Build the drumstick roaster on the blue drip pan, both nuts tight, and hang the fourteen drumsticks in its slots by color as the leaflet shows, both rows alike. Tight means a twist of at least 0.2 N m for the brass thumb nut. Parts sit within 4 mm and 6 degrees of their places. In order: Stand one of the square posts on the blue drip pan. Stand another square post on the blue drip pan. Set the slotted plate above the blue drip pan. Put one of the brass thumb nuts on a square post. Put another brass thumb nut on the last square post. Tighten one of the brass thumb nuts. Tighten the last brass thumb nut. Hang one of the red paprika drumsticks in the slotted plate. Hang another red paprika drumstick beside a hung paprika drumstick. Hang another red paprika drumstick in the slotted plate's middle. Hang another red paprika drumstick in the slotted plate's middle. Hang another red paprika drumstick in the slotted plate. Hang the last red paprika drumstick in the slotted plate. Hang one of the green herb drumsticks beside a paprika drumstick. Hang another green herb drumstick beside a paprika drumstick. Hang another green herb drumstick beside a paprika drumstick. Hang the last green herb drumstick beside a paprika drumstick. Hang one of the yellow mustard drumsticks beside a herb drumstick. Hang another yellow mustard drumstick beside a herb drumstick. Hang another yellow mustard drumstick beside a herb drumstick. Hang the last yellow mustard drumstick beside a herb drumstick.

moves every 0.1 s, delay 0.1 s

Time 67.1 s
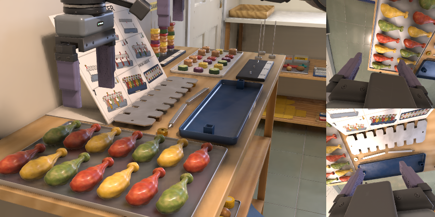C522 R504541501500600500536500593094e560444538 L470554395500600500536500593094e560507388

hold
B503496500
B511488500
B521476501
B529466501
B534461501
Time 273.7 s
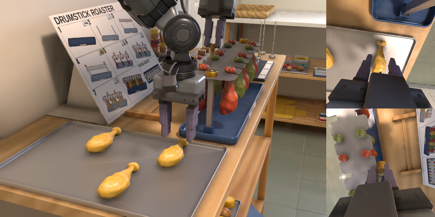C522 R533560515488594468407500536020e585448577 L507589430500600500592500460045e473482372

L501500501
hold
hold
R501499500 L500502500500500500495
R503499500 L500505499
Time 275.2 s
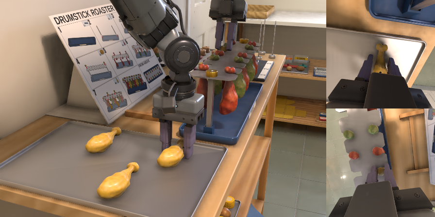C522 R540561513488594468407500536020e590448577 L507598430500600500592500460040e475486374

hold
R500500500500500500512 L500500500500500500496
hold
L500500500500500500496
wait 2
L500500500500500500496
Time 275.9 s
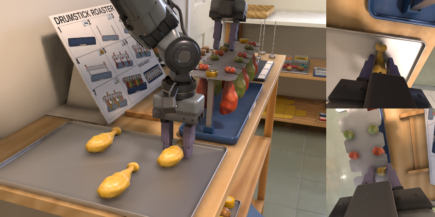C522 R540561513488594468407500536032e590448577 L507599430500600500592500460033e475486374

hold
L500500500500500500496
hold
L500500500500500500496
R500497500 L500497500500500500505
R500494500 L500492500
R499490498 L500484500
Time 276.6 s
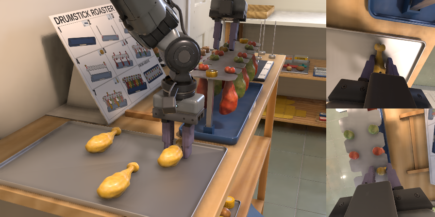C522 R540560513488594468407500536032e590448578 L507598430500600500592500460031e475485373

R498485493 L500476500502500499500
R497485483 L503475501508500497500
R495489470 L506478501515500494500
R493493459e469511495 L511481500521500491500
R492496454e461515492 L512482502526500490500
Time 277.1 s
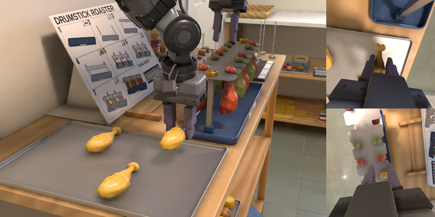C522 R538553500488594468407500536032e583449577 L510585430509597521592500460031e473477357

R492497452e457519487 L512482503529500489500
R492497451e455520483 L512482503530500489500
R491496452e454520478 L512481502530500489500
R492497452e454520475 L511481502529500489500
R492497451 L511480501529500489500
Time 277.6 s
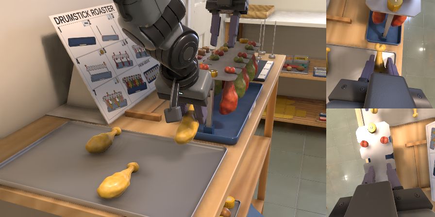C522 R533551473488594468407500536032e558460566 L517574432527569568592503461031e480470337

R491497452 L511480499530499490500
R491496452 L511479498530499490500
R492497452 L511479498529500489500
R492497454e465512457 L510479499528500490500e515522507
R492497458e470508459 L511481500525500490500
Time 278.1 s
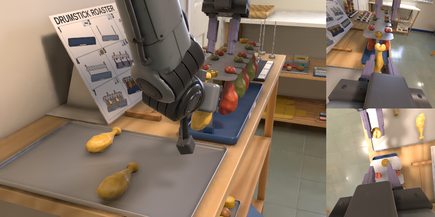C522 R529549446488594468407500536032e536470543 L522563431535517592593506464031e489477335

R492498466e479507465 L511485504520500492500
R493499474e486505473 L510491510513500495500
R494499482 L507496512507500498500
R495500489 L504498510
R498500494 L502499506
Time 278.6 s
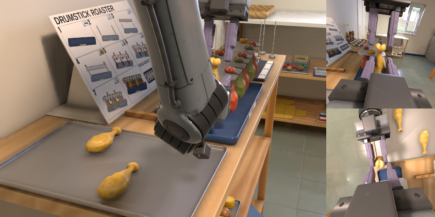C522 R525549433488594468407500536032e528472530 L527558435536493593593506465031e495486340

R499500497 L501500503
hold
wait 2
R500500501500500500496
R500500500
R500500500500500500496
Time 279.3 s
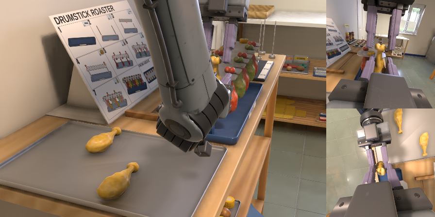C522 R525549432488594468407500536032e528473529 L527558436536494593593506465031e495486340

hold
R500500500500500500496
hold
hold
hold
R500500500500500500496
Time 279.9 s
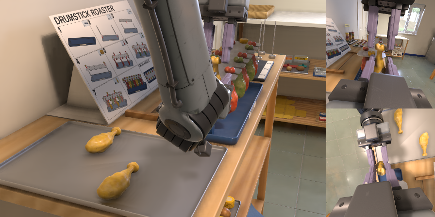C522 R525549432488594468407500536024e528473529 L527558436536494593593506465031e495486340

hold
R500500500500500500496
L500500500500500500505
R500500500500500500496
R500500500500500501505
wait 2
